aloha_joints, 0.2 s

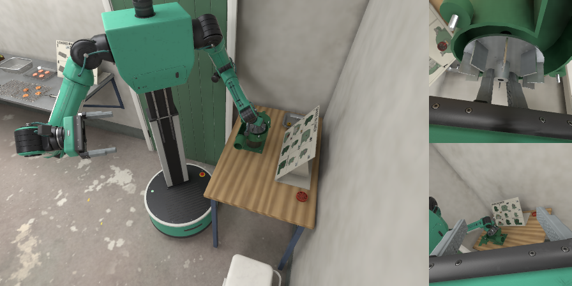R joints 18 37 7 118 -62 79 -20, 480 -226 647, 9 99 -11, 91 -13 -40, 110. L joints -36 24 7 115 -7 -104 -53, 158 508 169, -36 53 -77, -83 -55 0, 20. Torso joints 920. Base. Camera 1106 -127 1151, -65 25 -72, 37 93 -2
[-0.633, 0.426, 0.119, 2.010, -0.125, -1.821, -0.925, 0.18, 0.322, 0.651, 0.119, 2.058, -1.085, 1.387, -0.341, 1.00, 0.920, 0.000, 0.000, 0.000]

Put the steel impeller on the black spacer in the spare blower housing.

[-0.631, 0.424, 0.115, 1.998, -0.128, -1.810, -0.922, 0.00, 0.321, 0.651, 0.119, 2.058, -1.085, 1.387, -0.342, 1.00, 0.920, 0.000, 0.000, 0.000]
